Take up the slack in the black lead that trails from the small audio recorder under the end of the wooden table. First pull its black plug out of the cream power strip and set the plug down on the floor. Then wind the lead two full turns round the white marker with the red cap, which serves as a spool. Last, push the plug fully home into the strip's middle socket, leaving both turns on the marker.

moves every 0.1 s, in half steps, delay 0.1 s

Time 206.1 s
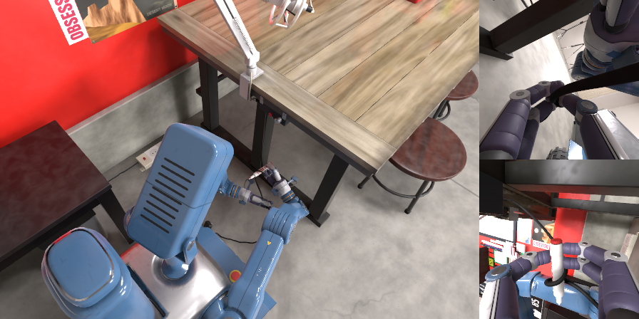C554 R534774442444466576494593537011t500483630i512511630m488511630e534732353 L540809411594509466493410458000t500489638i512500641m488508642e471724418

R499502507 L500490487
R499500502501502498500 Lt500479482
hold
R497496498500502500500
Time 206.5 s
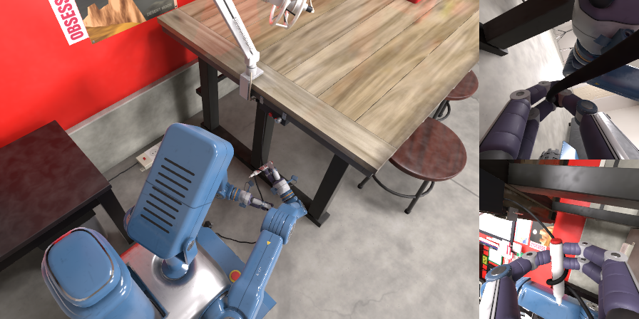C554 R535775445447465577500591541011t500483630i512511630m488511630e534734354 L540807408594507466493408462000t500488639i512500641m488508642e473723416

R497496498
hold
Lm500520486
hold
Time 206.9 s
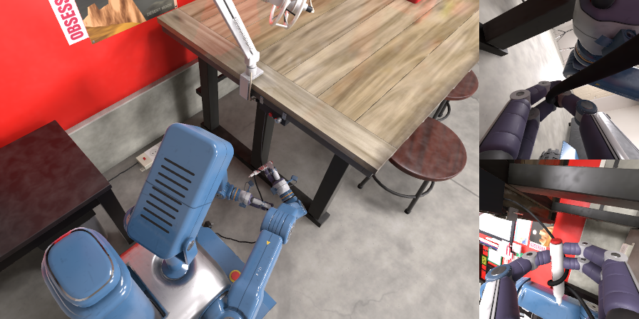C554 R534775445447465578500591541011t500483630i512511630m488511630e534734354 L540807408594507466493408462000t500488638i512500641m488509641e473723416

R498496493498496503500 L504502505503500500500
R497492488495492506500 L510508513506502499500
R495488484491488508500 L514514524510504500500
R493486479487484510500 L516518538514504501500i500516491
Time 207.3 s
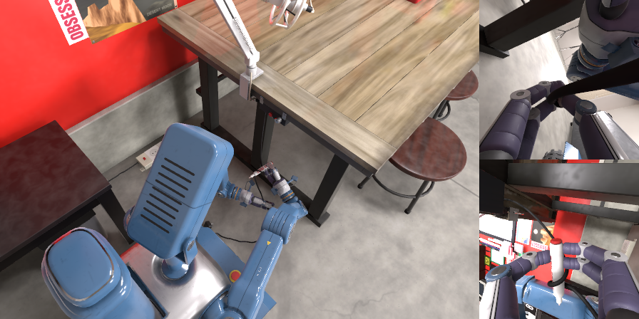C554 R534774443445466576496592538011t500483630i512511630m488511630e534733353 L542808410593508465492409459000t500488638i512500641m488509641e473724417

R494482475486480512500 L516516555516506502500
R497480475484478511500 L509512570515508504500
R499482479484478508500 L499504580514508508500
R499482482486478505500 L491494584513508510500
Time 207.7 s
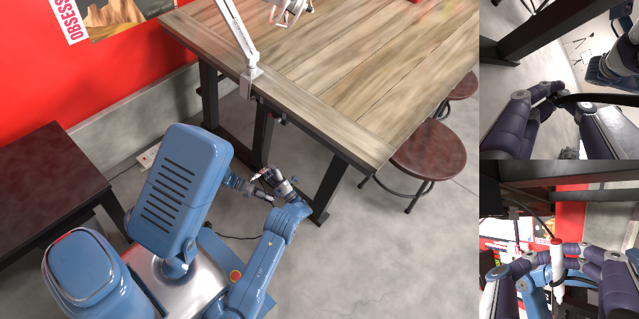C554 R533771438437470571484595526011t500483630i512511630m488511630e535729351 L544812423591514461492414450000t500487638i512500641m488509641e469728422

R501484483486480502500 L482482582511510511500
R501486486487482500500 L473476578510510513500
R501486488490484497500 L470470568507510513500t500481484
R502488491491486495500 L469468560505510514500
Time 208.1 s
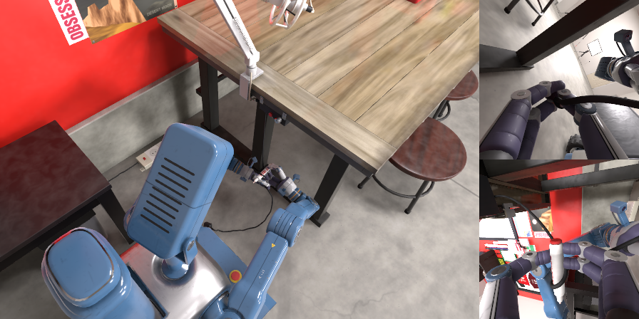C554 R534769435428476565480597514011t500483630i512511630m488511630e538727349 L539809440587524456495417444000t500487637i512501641m488510640e459727429

R502492491492490497500 L476470544504508511500
R501492493495492496500 L480474532503506510500
R501494496497494498500 L488482519501504506500t500481483
R500496497498498499500 L495490506
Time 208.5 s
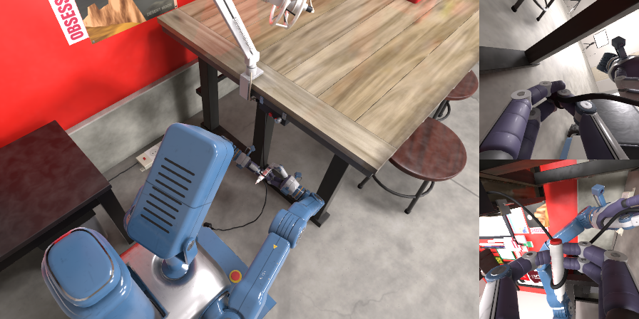C554 R534768434422481560482598508011t500483630i512511630m488511630e540727348 L534803449582532452499418442000t500487638i512501641m488510640e452724432

L497498500
L498498499500500500500
hold
hold
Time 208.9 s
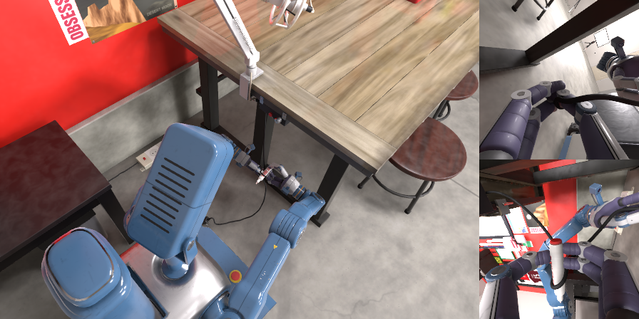C554 R534768434422481560483598508011t500483630i512511630m488511630e540727348 L534803449581533452499418442000t500487638i512501641m488511640e452724432

Lm500517488
hold
Lt500482484
hold
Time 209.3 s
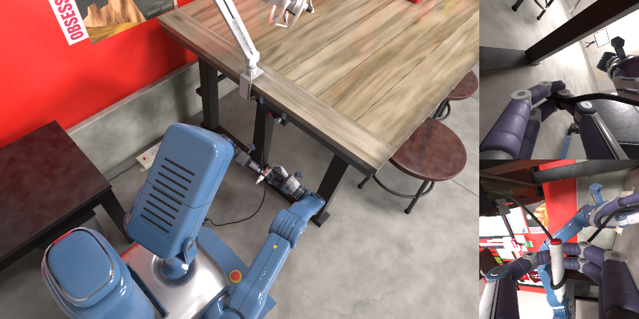C554 R534768434422481560483598508011t500483630i512511630m488511630e540727348 L534803449581533452499418442000t500487637i512501641m488512640e452724432

L500500497
R496498499502502501500 L509506489500498497500
R494500501503506502500 L517516478499494492500
R493504502506510505500 L529522466497492488500
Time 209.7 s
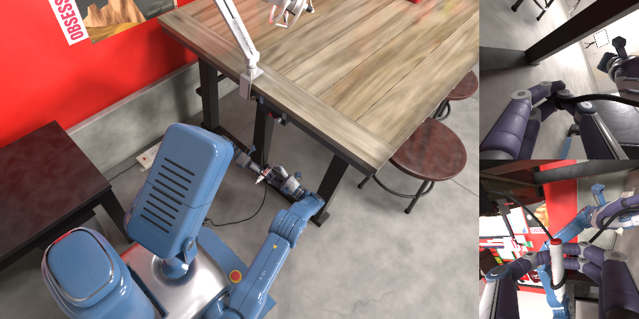C554 R534768434423480561482598509011t500483630i512511630m488511630e540727348 L536804448582531453498418442000t500487637i512501641m488512640e452724432

R492506504509512505500 L537526455495490486500
R494508505510514503500 L540528442493490487500
R495508506510516503500 L539524437493490487500t500482483
R495508509512516501500 L533518437493490489500
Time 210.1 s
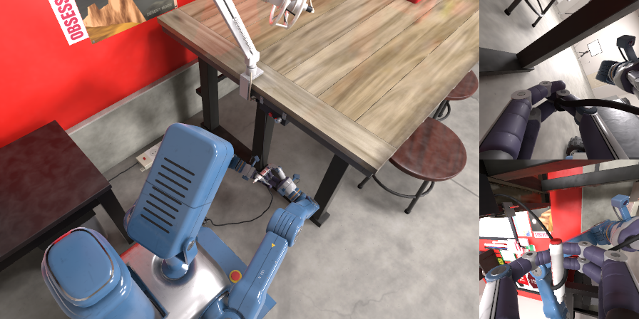C554 R533769436430474566481597517011t500483630i512511630m488511630e538727349 L544810438588522458494416445000t500487638i512501641m488512640e460728429

R495508509511514499500 L527512440492490491500
R497506508510512497500 L519506449492492494500t500482485
R497504508507510498500 L513502457494496495500
R498500503504506498500 L507498475497498498500
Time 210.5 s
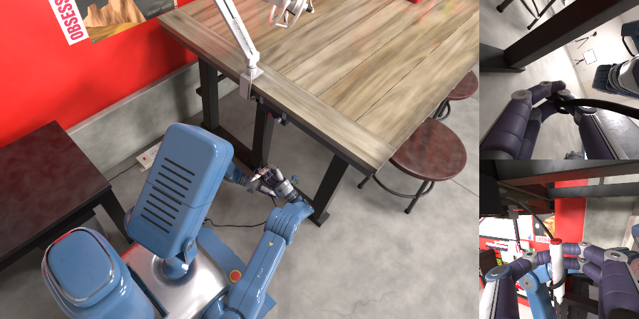C554 R533771438436469571484595526011t500483630i512511630m488511630e536729351 L550813426592514463493414450000t500487637i512501641m488512640e470730423

R497500500 Lt500482484
R498498499
Lt500517508i500486506m500485507
Lt500519508m500484507
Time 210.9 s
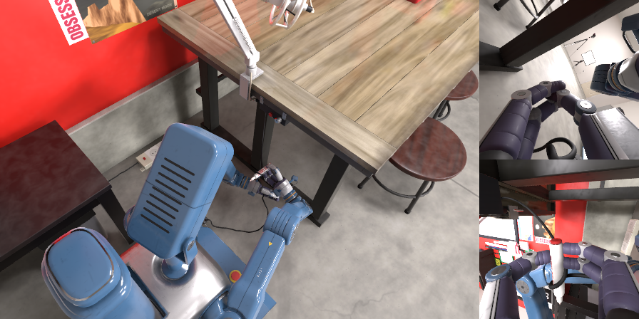C554 R533772439437469572485595528011t500483630i512511630m488511630e535729351 L550813424592513463493413450000t500486638i512501641m488512640e472730421

hold
hold
R498496499 Li500488505
Lt500515507
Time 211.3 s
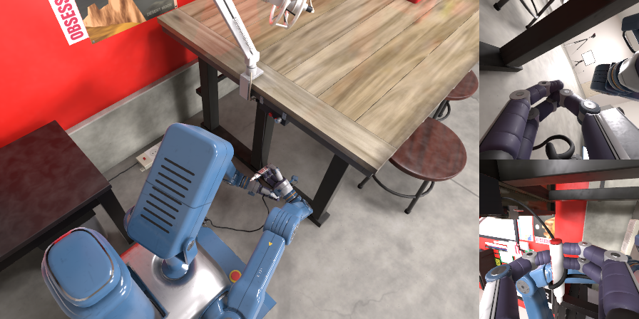C554 R533771439437469572485595528011t500483630i512511630m488511630e535729351 L550812424592513463493413450000t500491638i512498642m488509641e472730421

Li500487505m500487506
hold
Lt500515506
Li500486505
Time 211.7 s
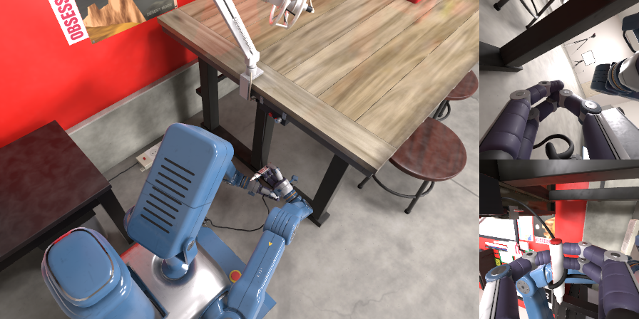C554 R533771439437469572485595528011t500483630i512511630m488511630e535729351 L550812424592513463493413450000t500491638i512499642m488509641e472730421

Lt500515506
Lt500515507i500485506
Lt500516507i500484506m500487507
Lt500516506
hold
Li500483507
hold
hold
Lt500515506
hold
hold
Li500482507m500486507
Lt500514505
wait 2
Lt500513505i500482507m500486507
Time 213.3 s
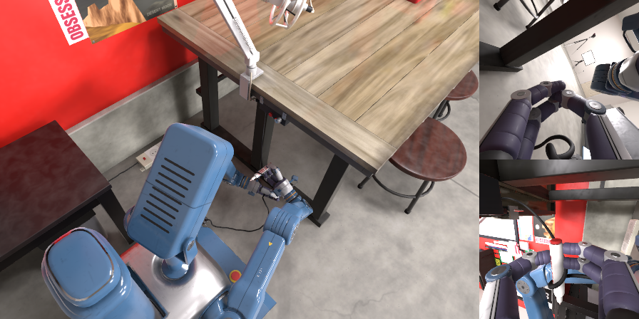C554 R533771439437469572485595528011t500483630i512511630m488511630e535729351 L550812424592513463493413450000t500495637i512502640m488512640e472730421

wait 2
Li500482507
Lt500513504
Lt500512504
L496498499500498497500t500517504i500479508m500481508
L492498501499498494500t500525505i500474508m500476508
L489498501502496491500t500531505i500470508m500470508
L486498502503494490500t500531506
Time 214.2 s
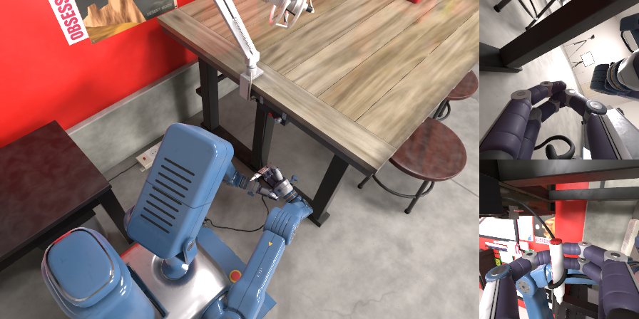C554 R533771439437469572485595528011t500483630i512511630m488511630e535729351 L549812425592512464492413451000t500497635i512502640m488511640e471731421

L483500502504494488500i500472508m500474508
L482500504503494487500t500513503i500491501m500478504
L482500504503492487500t500503501i500498500m500489501
L482498504503492487500t500500501i500501500
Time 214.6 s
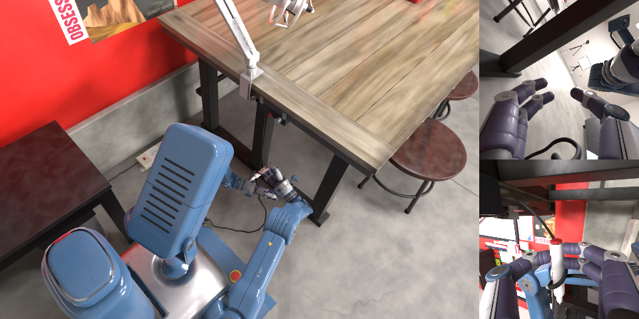C554 R533771439437469572485595528011t500483630i512511630m488511630e535729351 L546812425595505468487416448032t500527642i512473648m488483648e470733423

L480500502503492487500t500499502i500501500
L480500502504494485500i500502500
L482500504504494485500t500498501i500502499m500500499
L482500504503492487500t500498501m500500499
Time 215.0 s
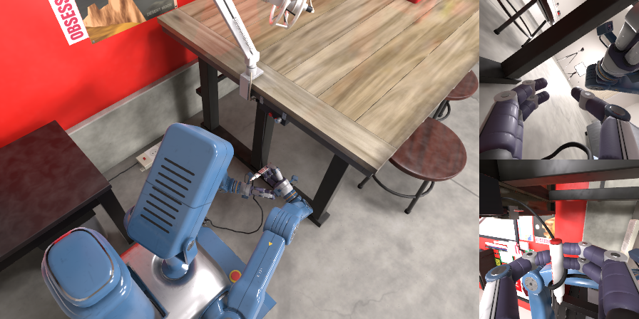C554 R533771439437469572485595528011t500483630i512511630m488511630e535729351 L542812426596495474480419445034t500527644i512475648m488477648e469737426

L482500504503492487500
L483498502503494487500
L486498502501496488500
L489498501502496491500i500501500
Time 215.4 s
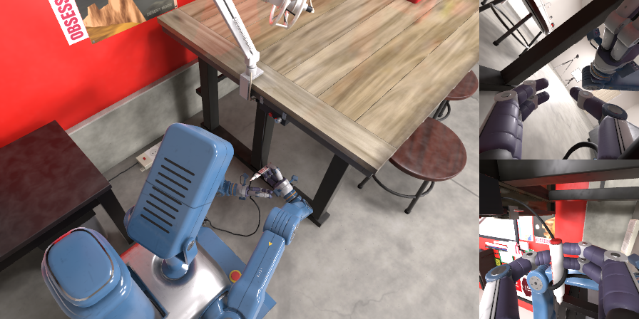C554 R533771439437469572485595528011t500483630i512511630m488511630e535729351 L539813427597486479476422442031t500525645i512476647m488477647e468741427

L492500501501496493500t500499501
L493500499
L496498499
L497496500501500498500t500499501
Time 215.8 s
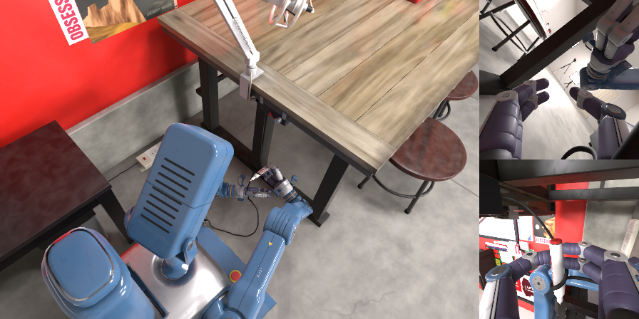C554 R533771439437469572485595528011t500483630i512511630m488511630e535729351 L537813428597482481474423442030t500524645i512477647m488477647e468743427

hold
Lt500499500
hold
hold
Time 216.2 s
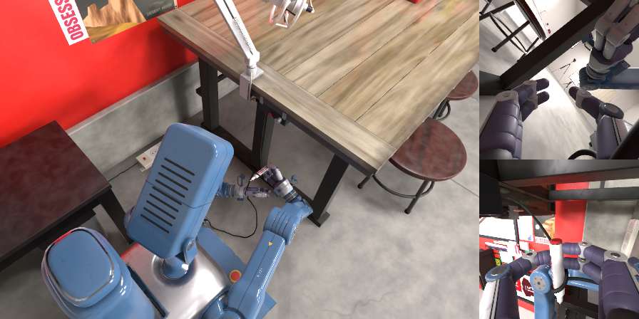C554 R533771439437469572485595528011t500483630i512511630m488511630e535729351 L537812428596482481474424441030t500524646i512477647m488477647e468743427

hold
hold
Lt500501500
hold
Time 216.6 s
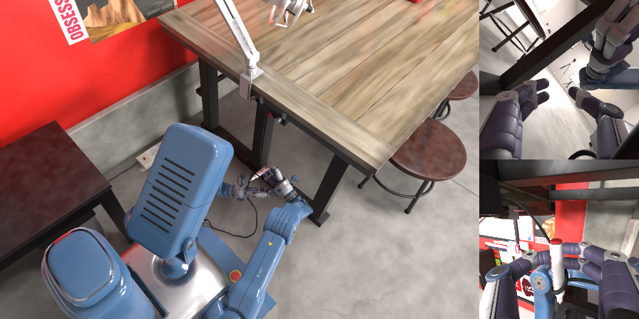C554 R533771439437469572485595528011t500483630i512511630m488511630e535729351 L537813428596482481474424441029t500523646i512477647m488477647e468743427

L497498500t500507500i500494500m500494500
L489500501t500508500
L479502501t500508499
L469504504t500505499
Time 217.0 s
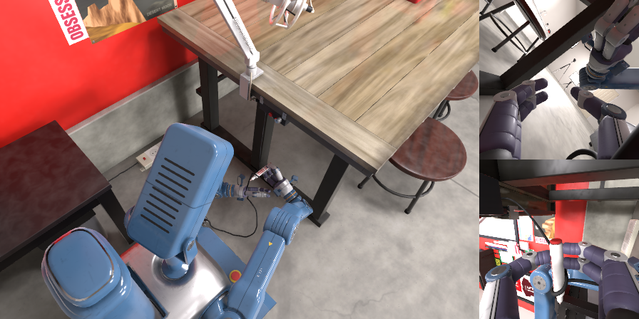C554 R533771439437469572485595528011t500483630i512511630m488511630e535729351 L536813428596482481474424441038t500528646i512473647m488474647e468743428

L462504506t500503499
L455502506504498498500
L450502502510498497500t500499500
L452500500512498497500
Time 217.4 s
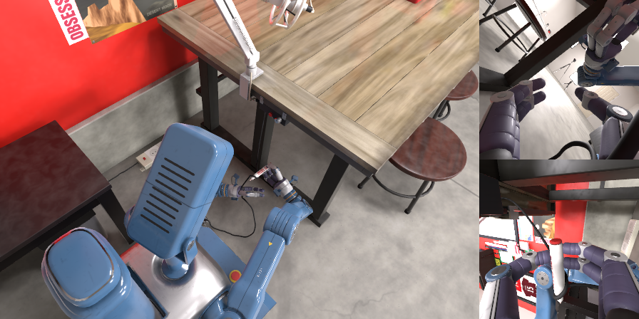C554 R533771439437469572485595528011t500483630i512511630m488511630e535729351 L527814429597482481474425439045t500534645i512471647m488471647e460743433

L454498500515498497500t500497501
L462496501515498497500
L470496500514498495500
L477496500510498497500t500499500
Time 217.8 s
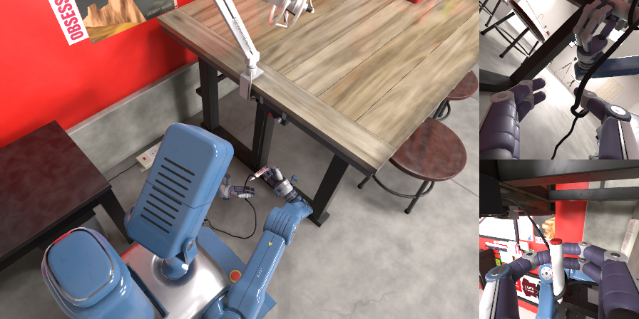C554 R533771439437469572485595528011t500483630i512511630m488511630e535729351 L519814429597482481474431432043t500531646i512471647m488471647e454743436

L483498499507500498500
hold
hold
hold
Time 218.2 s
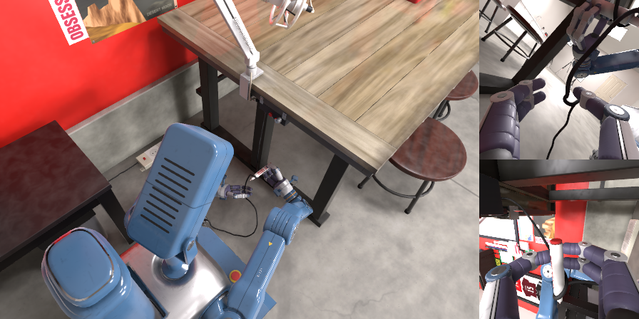C554 R533771439437469572485595528011t500483630i512511630m488511630e535729351 L516814429596481481473435429042t500530646i512471647m488471647e450743437

L496496499t500491500i500509500m500506500
L492494501t500489500i500511500
L488490506t500495500i500506500m500506500
L485490506t500495500i500505500m500506500
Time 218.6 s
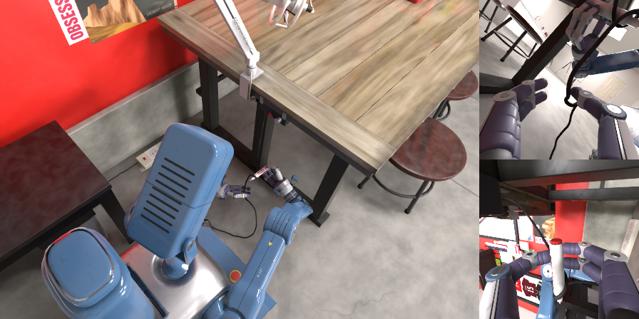C554 R533771439437469572485595528011t500483630i512511630m488511630e535729351 L515813429596481481473435429031t500524646i512477647m488475647e449743438

L484490505t500497499i500503499m500503499
L484488505t500489496i500509497m500508497
L486488505502500501500t500496499i500504499m500504499
L488490506t500491497i500507498m500508498
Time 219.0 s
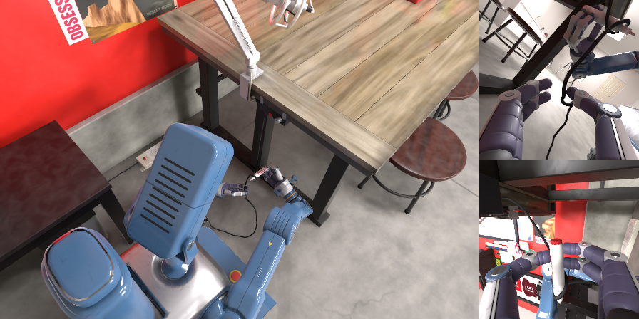C554 R533771439437469572485595528011t500483630i512511630m488511630e535729351 L512811430596481481473435429020t500518645i512482646m488481646e445741439

L490494503t500504502i500497501m500499501
L493494502
L496496502
Lm500498501
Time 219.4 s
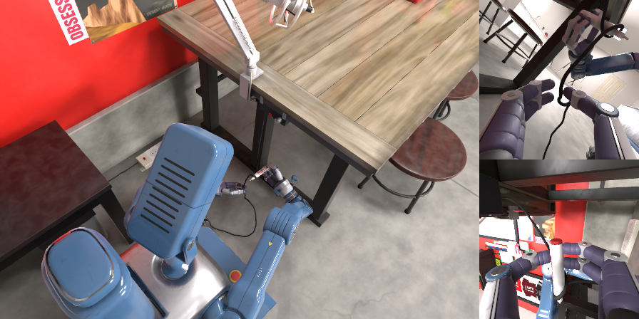C554 R533771439437469572485595528011t500483630i512511630m488511630e535729351 L510810431596482481474435428015t500516644i512484646m488484646e441740440

hold
L498498499
hold
hold
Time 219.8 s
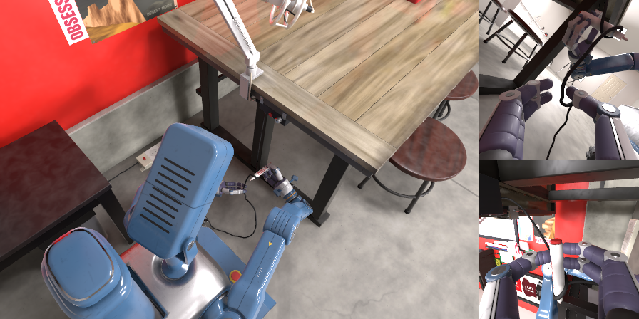C554 R533771439437469572485595528011t500483630i512511630m488511630e535729351 L510810432596482481474436428019t500519645i512483646m488482647e441740440

hold
hold
hold
L498496499t500495500i500504500m500505500
L498496496
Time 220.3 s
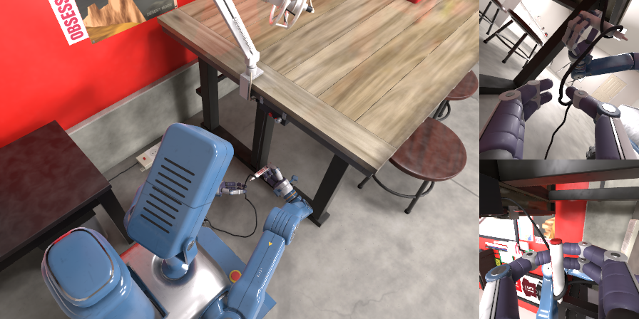C554 R533771439437469572485595528011t500483630i512511630m488511630e535729351 L510810431596482481474435428019t500519645i512483646m488482647e441740440

Lm500505500
Lt500495500i500504500m500505500
Lt500496500i500504500m500505500
Lt500496500m500505500
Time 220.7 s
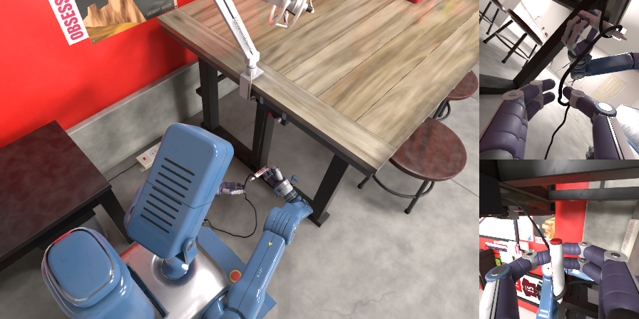C554 R533771439437469572485595528011t500483630i512511630m488511630e535729351 L510810431596482481474436428010t500513645i512486646m488487647e441740440

Lt500495500i500504500m500505500
Lt500495500i500504501m500506500
Lt500494500m500506500
Lt500498499i500505500m500507499
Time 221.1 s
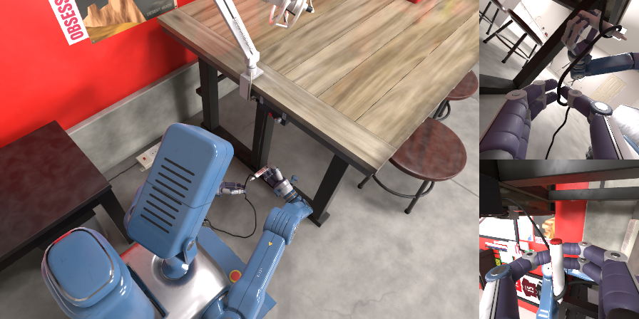C554 R533771439437469572485595528011t500483630i512511630m488511630e535729351 L510810431596482481474436428003t500510646i512490647m488491648e441740440

Li500507499m500508498
Li500508499m500508498
Li500508499
Lt500489495i500508496m500508496
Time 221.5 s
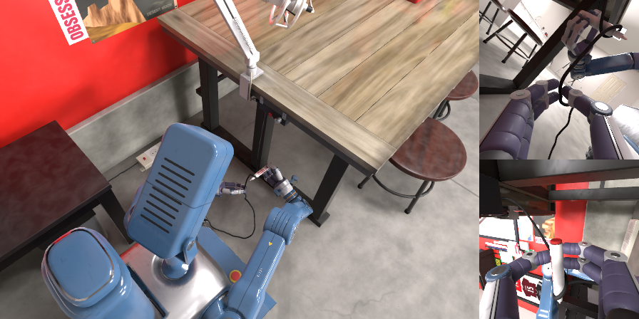C554 R533771439437469572485595528011t500483630i512511630m488511630e535729351 L510810431596482481474435428002t500513647i512493648m488494648e441740440

Lt500473486i500519490m500520489
Lt500461474i500529482m500530481
Lt500458469i500532479m500533478
hold
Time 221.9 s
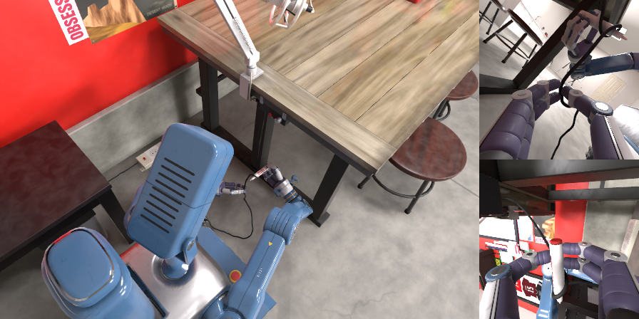C554 R533771439437469572485595528011t500483630i512511630m488511630e535729351 L510810431596482481474435428000t500511646i512494647m488496647e441740440

Lt500459470
hold
hold
hold
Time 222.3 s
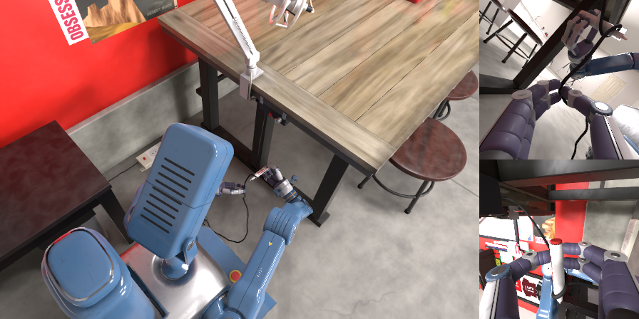C554 R533771439437469572485595528011t500483630i512511630m488511630e535729351 L510810431596482481474435428000t500511646i512494647m488497647e441740440

hold
R497498498497498500500 L506494505
R495498496494496501500 L514490508
R494496495491494498500 L519486512496504505500
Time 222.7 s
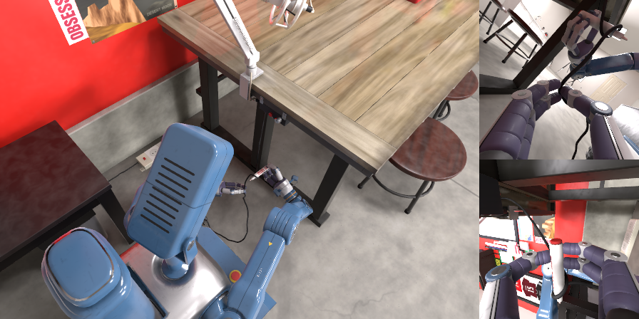C554 R533771439437470571484595526011t500483630i512511630m488511630e535729351 L511809432596482481474435428000t500511646i512495647m488497647e442739440

R492498494490492497500 L521482516493510512500
R492498491488490499500 L524480518489516517500
R492498491487490497500 L524480518487518520500
R492496494487490497500 L522480520487518523500
